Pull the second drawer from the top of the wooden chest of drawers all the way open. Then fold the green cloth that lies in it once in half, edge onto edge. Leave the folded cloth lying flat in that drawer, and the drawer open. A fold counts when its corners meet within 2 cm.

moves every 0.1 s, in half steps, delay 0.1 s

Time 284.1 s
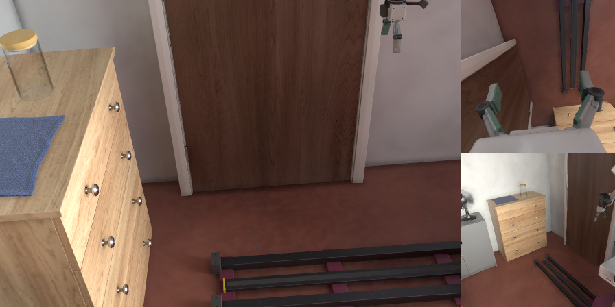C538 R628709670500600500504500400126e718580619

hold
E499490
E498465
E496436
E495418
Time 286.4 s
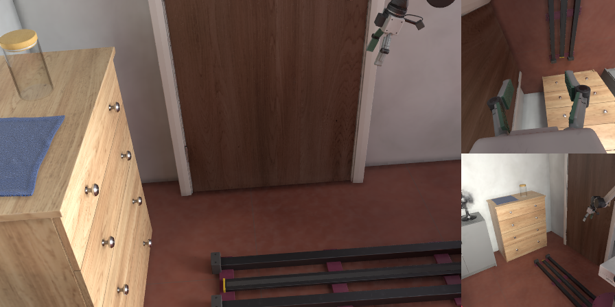C538 R606707643465594499504500400089e720577609

R418490393499500542500
R418490393499500542490
R418490393499500542500
R419490395499500542490
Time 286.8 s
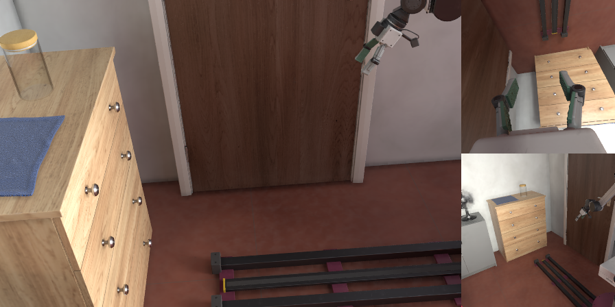C538 R593705625444583498504500400073e718576603

R421490399499498542500
R425490405499498538496
R441492422497498532500
R456492440497500524500
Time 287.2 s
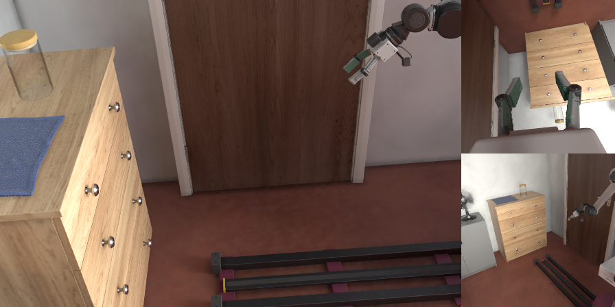C538 R580704609427568498504501400063e713579598

R475496465
R489498484500500508500
R496500494
hold
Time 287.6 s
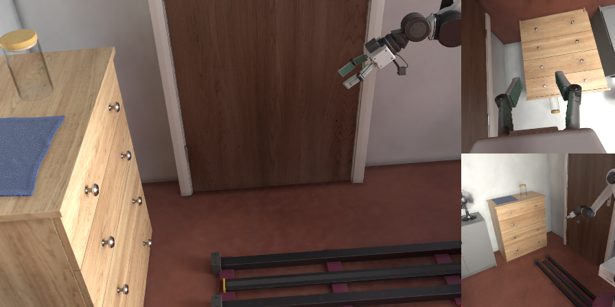C538 R576703603421562497504500400063e710581595

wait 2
R500502500
R500510500e500510500
R500522500e500522500
R500534500e502536500
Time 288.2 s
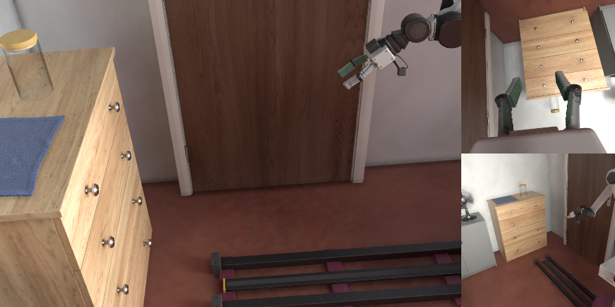C538 R576703603421561497504500400063e709581595

R500546500e500548500
R500558500e498556500
R500568500e492562502
R500568500e492562502
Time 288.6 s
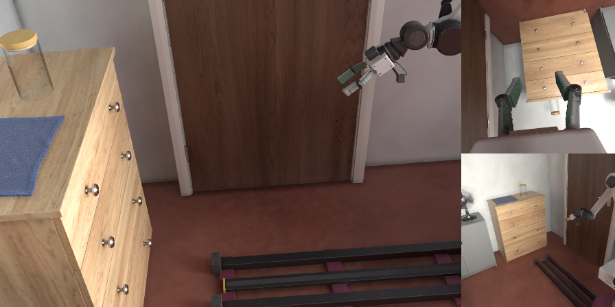C538 R576710603421561497504500400063e709588595

R500562500e496560502
R500560500e498558500
R500556500e500556500
R500556500e500556500
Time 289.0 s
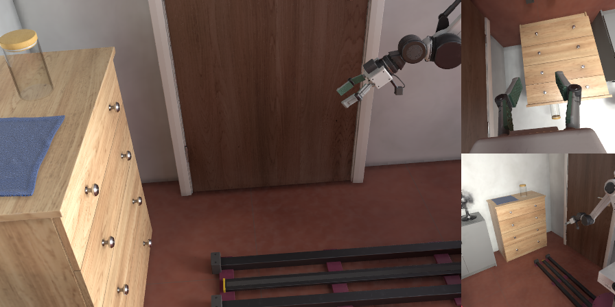C538 R576721603421561497504500400063e708598596

R500556500e500556500
R500554500e502554500
R500550500e502552500
R500550500e502552500
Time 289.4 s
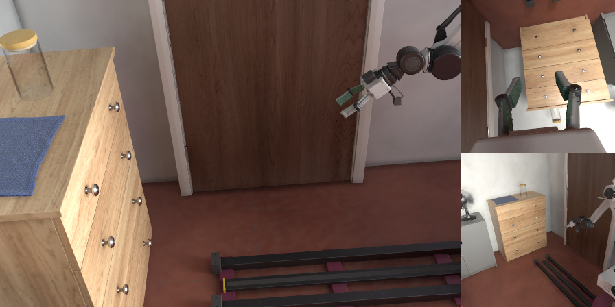C538 R576731603421561497504500400063e708608596

R500552500e502554500
R500558500e500556500
R500556500e498556500
R500556500e500556500
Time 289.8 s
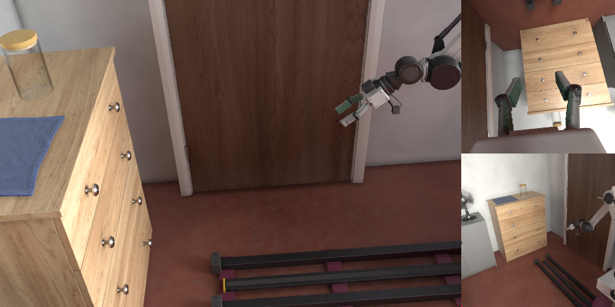C538 R576739603421561497504500400063e708616596

R500554500e502556500
R500556500e500556500
R500554500e500554500
R500548500e504550500
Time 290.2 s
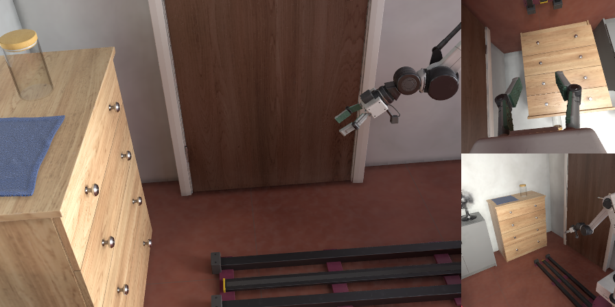C538 R576748603421561497504500400063e708626596

R500536500e510542500
R500522500e508528500
hold
hold
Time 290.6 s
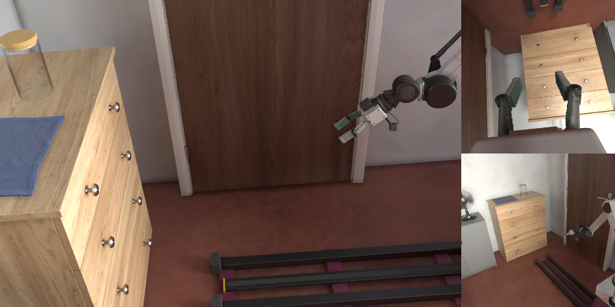C538 R576755603421561497504500400063e709633595

hold
hold
B502500500
B507500500
B515500500
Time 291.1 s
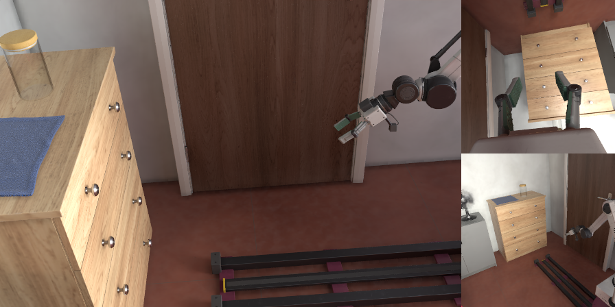C538 R575755603421561497504500400063e709633595

B523500500
B530500500
B537500500
B544500500
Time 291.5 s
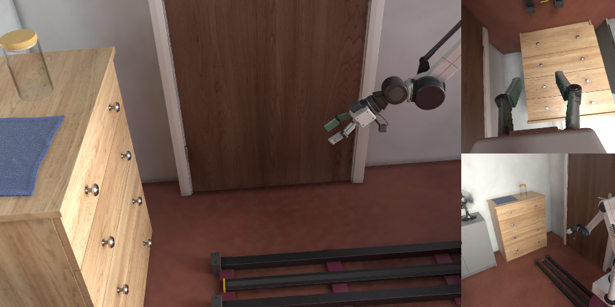C538 R565755602421561497504500400063e701633595

B550500501
B555500501
B560500500
B564500500
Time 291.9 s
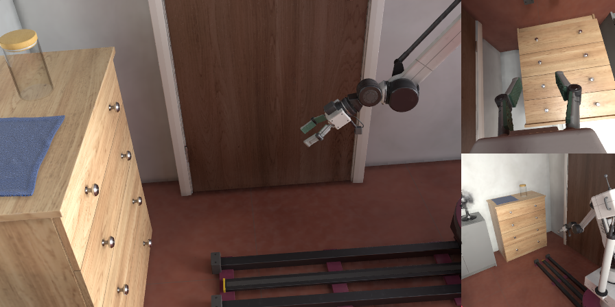C538 R543755601421561497504500400063e680633594

B568500500
B571500501
B573500500
B574500500
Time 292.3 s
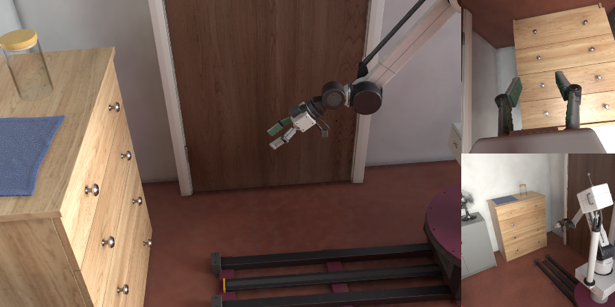C538 R514755600421562497504500400063e652633593

B574500500
B574500501
B573499501
B571499500
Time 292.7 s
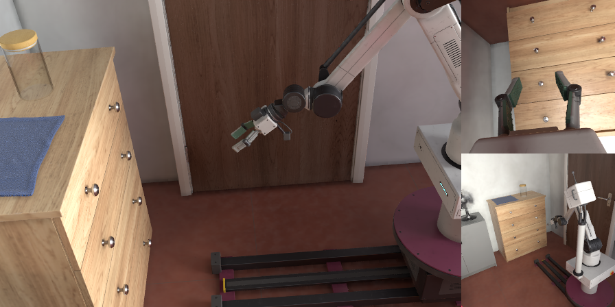C538 R483755598421562497504500400063e621633592

B568500500
B565500500
B561500501
B556500501
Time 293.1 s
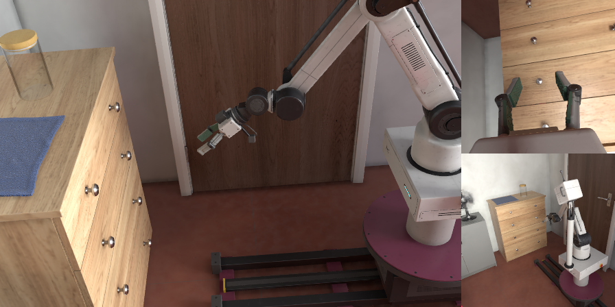C538 R455755597421562497504500400063e592633590

B550500500
B544500500
B538499500
B531499500
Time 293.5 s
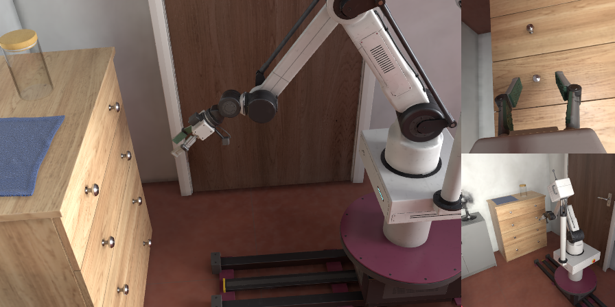C538 R434756596421562496505500400063e570633589

B524500500
B516501500
B509500500
hold
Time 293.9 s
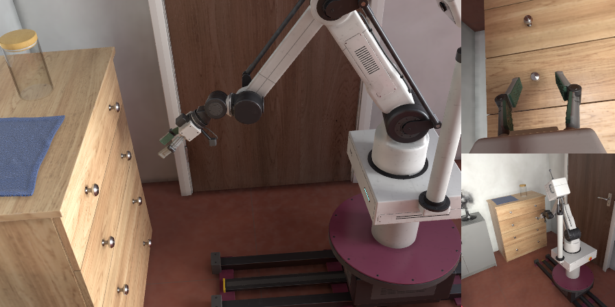C538 R425756596421562497505500400063e559633589

hold
hold
hold
hold
R476506503500500506500
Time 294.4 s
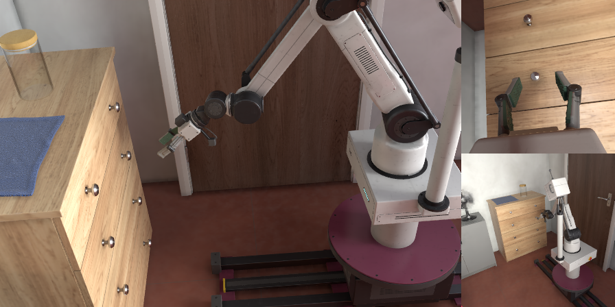C538 R425755596421561496505500400063e559633589

R448512508500500510496
R411522515499500518500
R391528518499500522496
R387530516499502524500
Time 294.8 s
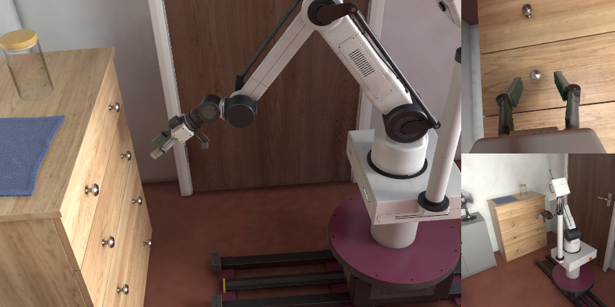C538 R416758597417556496505500400057e553637590

R399530512499502520495
R418528507
R430526503500500508496
R440524500
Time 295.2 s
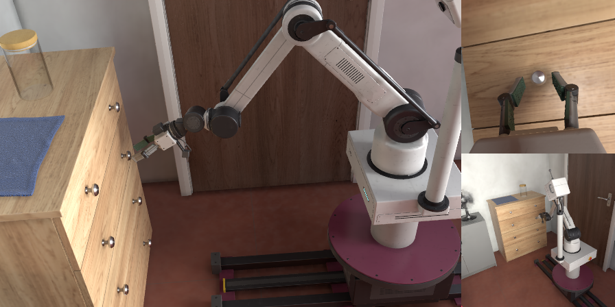C538 R399763599412548497504500400050e540648592

R448522498
R466516499500500500500
hold
hold
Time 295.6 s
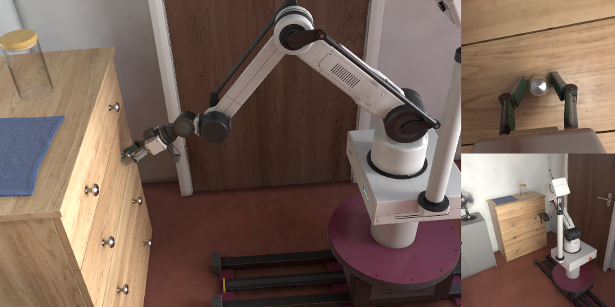C538 R392766599412547496504500400048e534655592

R498500500500500500490
R498500500500500500460
R498500500500500500460
R498500500500500500463
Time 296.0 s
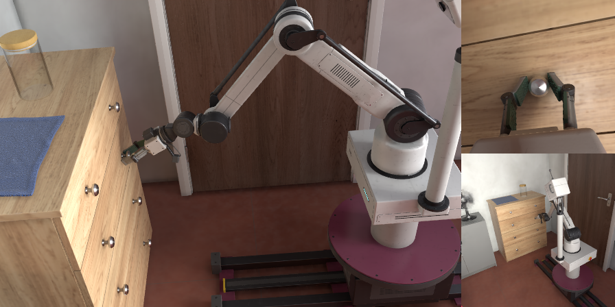C538 R391766599412547496504500400032e534655592

hold
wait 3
R508500502
R516500503
R524500503
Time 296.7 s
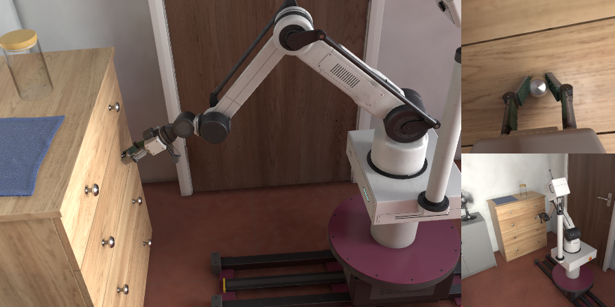C538 R391766599412547496504500400029e534655592

R534500503
R542500504
R548500504
R560500504
